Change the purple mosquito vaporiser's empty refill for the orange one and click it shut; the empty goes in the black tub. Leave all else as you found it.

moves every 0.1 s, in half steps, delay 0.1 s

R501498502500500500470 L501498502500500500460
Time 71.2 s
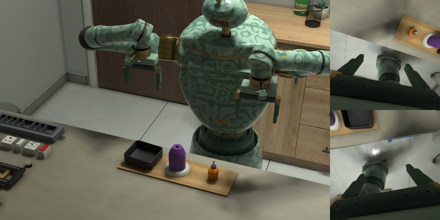C533 R478758687501600501405501530110e427729733 L572753625500600500405500531110e639714647

R504500494500502500500 L491506500496504504500
R509504482500506500500 L477518498489512510500
R517508467500512500500 L464530500485518514500
R523510453500516500500 L457536499482522518500
R529512438498520501500 L453538499480524519500
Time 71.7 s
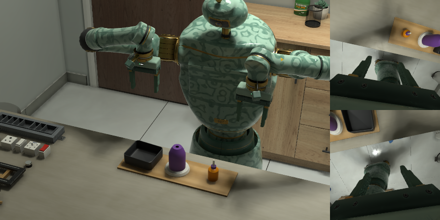C533 R481759682501600501407500536080e429729729 L566757624492599492409495540070e639718645

R533514432498524501500 L453538499479524520500
R534514429499524498500 L453536499480524522500
R535516427499524498500 L453536501480524522500
R536516428498524501500 L453536501480524519500
R536516428498524501500 L452536502479526520500
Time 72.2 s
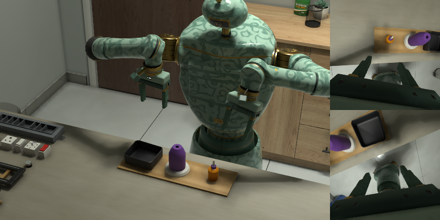C533 R490763663501600501417500555080e436729711 L553768624470593479422489561070e640732641

R536516428498524501500 L452536502479524520500
R535514427497524499500 L452536502481524521500
R535514427497524499500 L453536504481524521500
R533516427498526501500 L453536504479524520500
R534516429498526501500 L453536504479524520500
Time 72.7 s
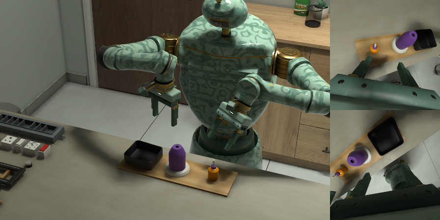C533 R499768643500600501431500573080e448731695 L540778625449581472440489579070e639748638

R535516427497524499500e558514451 L451534505479526520500
R534514429497522499500e558516455 L451536505479526520500
R530512435498522501500 L453536504481524521500
R524510450498518501500 L458532506482522518500
R517506467498512501500 L464528505483520515500
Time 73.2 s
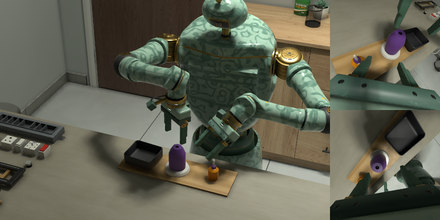C533 R508772625500600501449499586080e464733683 L527787625429564472461496592070e637765640

R507502483 L475518504488514511500
R502500495499502498500 L490508503
L499500503499500503500
R500498500 L501500502
hold
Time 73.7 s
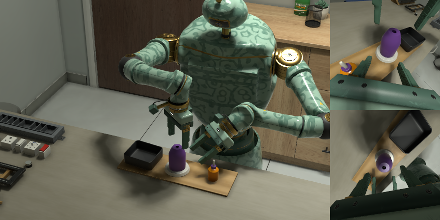C533 R509773622500600500452500588080e468733680 L522790626422557474468500595070e637772641

L500500500500500500494
R498508501 L491500500
R496524497 L476504497
R496548496 L458510492
R498568496 L443516489
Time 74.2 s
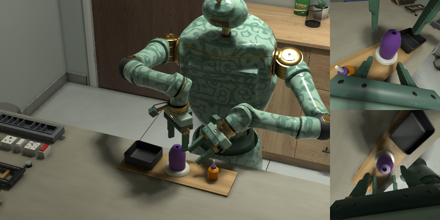C533 R509776621500600500452500588080e468735680 L519791625422557474468500595064e634773641

R500566500 L446518491
R501550502498500501464 L461518493500500500500
R501526502 L480514496
R501510502 L494512501
L500514500
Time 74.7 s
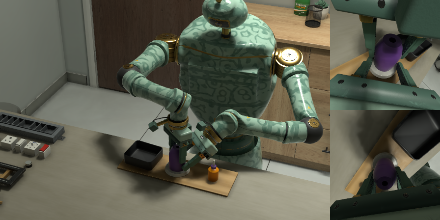C533 R508789621500600500452500588055e466743680 L508796623422557474468500595064e623776640

L500516500
L502518499
hold
hold
hold
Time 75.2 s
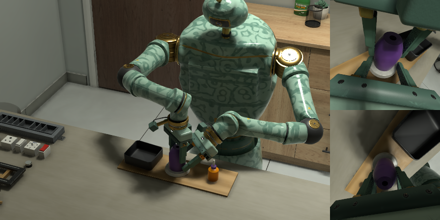C533 R509789621500600500452500588055e467743680 L508796623421555474468500595064e624777641

R500494500
R500484500
R500472500
R500458500
R501448502
R497438499e508464503 L500516500
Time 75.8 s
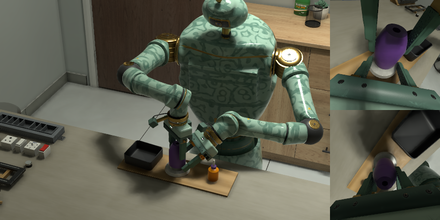C533 R509784621500600499452501588055e467740680 L508796623421555474468500595064e624778641

R490422503e507454505 L500508500
R479414506e500446513 L500498500
R450436516e472462525 L500486500
R420468527 L500474500
R403490533 L499470503
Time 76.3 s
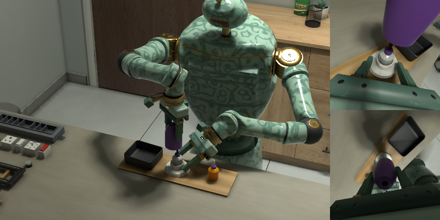C533 R503766622500600499452501588055e466729683 L509795623422557474468500595064e623776640

R400496533 L501476502
R403500533 L501486502
R404500533
R406500532 L500498500
R413498528
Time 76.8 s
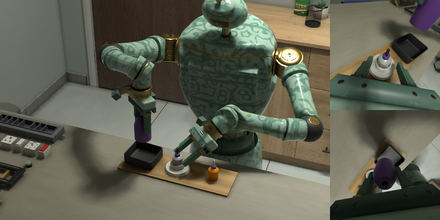C533 R477765631500600499452501588055e448728696 L508790623422557474468500595064e623773639

R431500523
R454498516
R478498509
hold
hold
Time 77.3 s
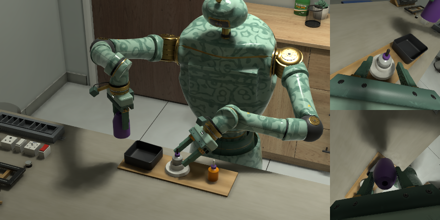C533 R461764636500600499452501588055e441728704 L508790623422557474468500595064e623773639

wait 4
L501498502
hold
hold
hold
L495498498500500500492
L487498496
L484498495
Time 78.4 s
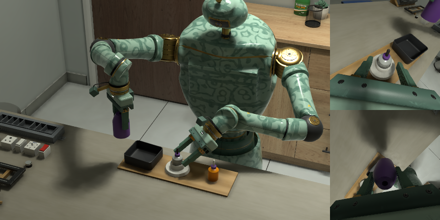C533 R461764636500600499452500588055e441728704 L508790623422557474468500595056e622773639

L487496496
L493496499
L498498501
hold
L500500500500500500473
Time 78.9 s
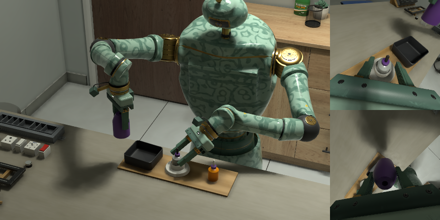C533 R461765636500600499452500588055e441728704 L505790622422557474468500595056e619773639

hold
hold
L501498502
hold
L501498502500500500494
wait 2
L501482502
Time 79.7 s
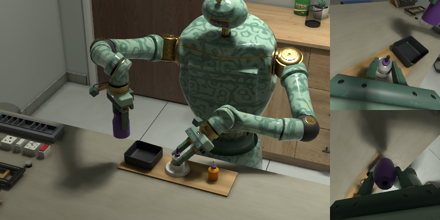C533 R461765636500600499452500588055e441728704 L505790622422557474468500595034e619773639

L501464502
L500454500
L493454504500502500500
L473464514500510500500
L448478526500520500500
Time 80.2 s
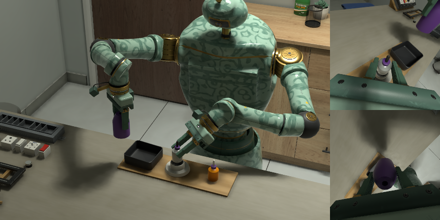C533 R461764636500600499452500588055e441728704 L505782622422557474469500595034e618767637

L425490538500530500500
R501498502 L413496546500534500500
L410498548500536500500
L413498546499534503500
L431498537499528503500
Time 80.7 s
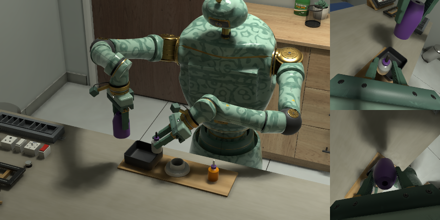C533 R461764636500600500452500588055e441728704 L485779632419558496495500600034e600765638

L453498526500518500500
L478498513500510500500
hold
L501500502
hold
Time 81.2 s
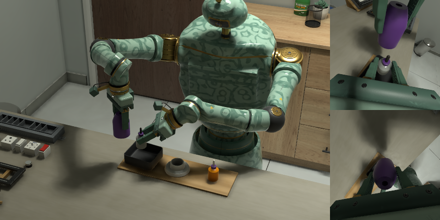C533 R461764636500600499452500588055e441728704 L474779637419557508510500600034e589765642

L501502502
L503518501
L504536498
L504550498
L502554499
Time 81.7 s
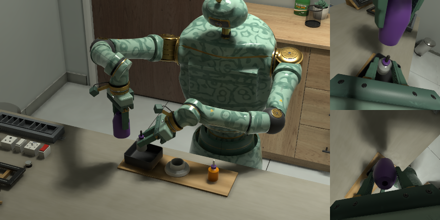C533 R461764636500600499452500588055e441728704 L475783637418557508510500600034e590767642

L503542501
L503524501500500500518
L503510501
L500502500
hold
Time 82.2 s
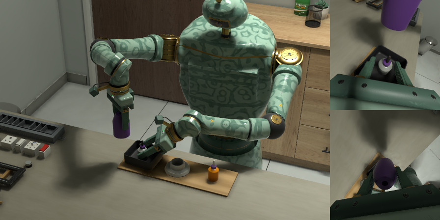C533 R461764636500600499452500588055e441728704 L475792637418557508510500600052e591773643

hold
hold
L505480502
L512460501500500500518
L521436498
L535424498500498500500
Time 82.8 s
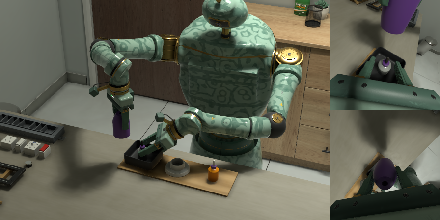C533 R461765636500600499452500588055e441728704 L476789637418557508510500600054e591771642

L560442499500492500500
L584470498500486500500
L599492497500482500500
L601504496500480500500
L602510498500480500500
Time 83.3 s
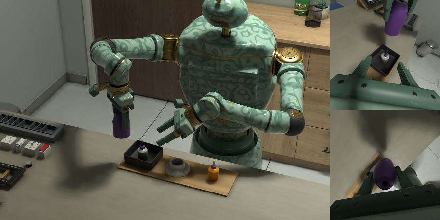C533 R461765636500600499452500588055e441728704 L493777636418557500500500600070e608765637

L602510498500480500500
L604510497500480500500
L606510496500480500500
L604512492502478499500
L600514485501480497500
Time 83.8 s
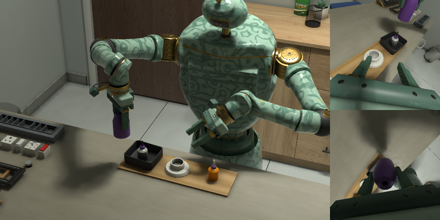C533 R461764636500600499452501588055e441728704 L521779634419557484481500598070e636767640

L592518465499484498500
L580520446500488500500
L561522431
L544522424
L528518436
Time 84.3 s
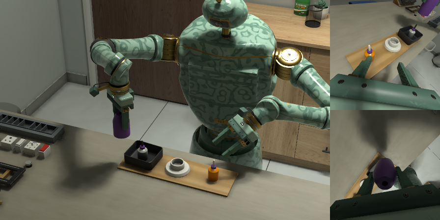C533 R461764636500600499452501588055e441728704 L543784623422557474468500595070e656767649

L517512458
L510504479
hold
hold
hold
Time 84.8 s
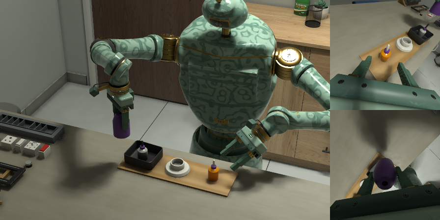C533 R461764636500600499452500588055e441728704 L548787613422557474468500595070e658767650

hold
L486506498500500500486
L471514492
L458522488
L450524485
L455522487
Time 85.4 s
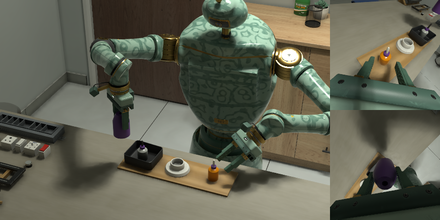C533 R461764636500600499452500588055e441728704 L542790611422557474469500595056e653770647

L469516491
L485506496e485498492
hold
hold
L501500502500500500473
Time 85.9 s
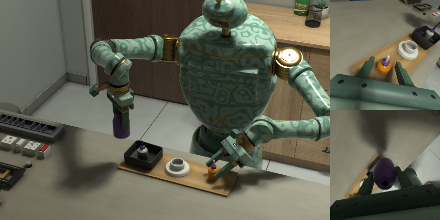C533 R461765636500600499452500588055e441728704 L535793609422557474468500595056e646772645

hold
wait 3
L501498502500500500494
hold
hold
L500478500
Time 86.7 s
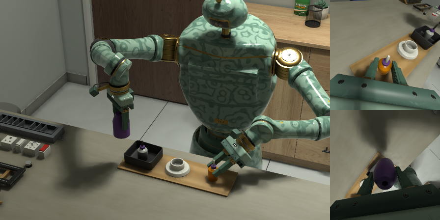C533 R461764636500600499452500588055e441728704 L535794609422557474468500595034e646772645

L496456502
L480440510
L460434518
L432458530
L412488540
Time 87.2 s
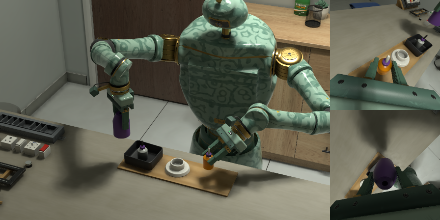C533 R461764636500600499452500588055e441728704 L529781611422557474468500595034e642766641

L404502541498498501500
L411504541
L431502532
L455502523
L479500511
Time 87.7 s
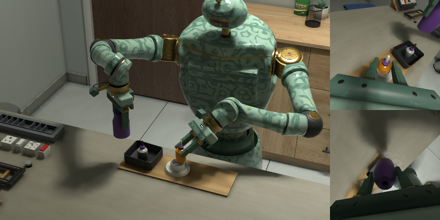C533 R461764636500600499452500588055e441728704 L507782621423557473468500595034e621767637

hold
hold
hold
L501510502
L503520501
L502526499
